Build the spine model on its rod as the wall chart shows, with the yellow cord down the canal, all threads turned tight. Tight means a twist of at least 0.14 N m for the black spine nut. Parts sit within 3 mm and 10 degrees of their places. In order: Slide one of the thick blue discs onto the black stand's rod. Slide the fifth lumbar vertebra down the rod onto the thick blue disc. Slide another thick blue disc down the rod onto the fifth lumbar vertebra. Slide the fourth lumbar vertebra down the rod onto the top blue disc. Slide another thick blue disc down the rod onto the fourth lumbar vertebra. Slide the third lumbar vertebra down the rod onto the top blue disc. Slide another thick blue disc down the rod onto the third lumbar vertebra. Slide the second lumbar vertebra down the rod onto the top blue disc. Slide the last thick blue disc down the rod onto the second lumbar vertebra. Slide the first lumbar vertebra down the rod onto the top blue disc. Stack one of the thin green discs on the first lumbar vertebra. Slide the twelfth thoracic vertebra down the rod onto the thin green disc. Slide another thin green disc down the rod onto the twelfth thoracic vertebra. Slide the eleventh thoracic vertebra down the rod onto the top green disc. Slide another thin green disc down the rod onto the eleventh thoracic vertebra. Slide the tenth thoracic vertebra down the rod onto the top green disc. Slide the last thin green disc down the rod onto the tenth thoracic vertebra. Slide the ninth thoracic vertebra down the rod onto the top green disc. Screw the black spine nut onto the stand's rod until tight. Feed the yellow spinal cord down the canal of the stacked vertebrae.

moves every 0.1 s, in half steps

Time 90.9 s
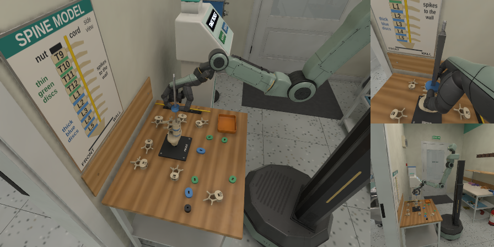C545 R487643411479587456408498540016t523532629i523580631m508553578r486551569e611618418

R500574500
R500566500
R500548500
R500532500i500497499
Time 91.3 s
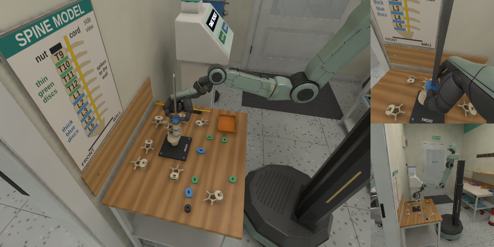C545 R487657411479587456408498540016t523532629i523580631m508553578r486551569e614619417

R500516500t500501500i500499500
R500506500t500499500i500501500
hold
R500502500t500499500i500501500
